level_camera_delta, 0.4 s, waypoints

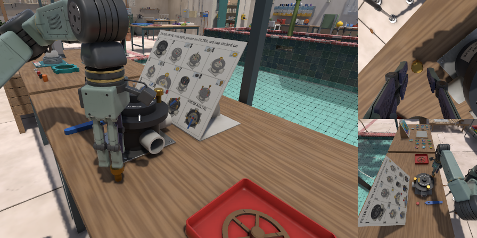R -121 257 356, 0 100 0, 9 0 100, 37. Camera 331, 1 45 89, 100 -3 0

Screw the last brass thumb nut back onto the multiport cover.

R499521501500500500500
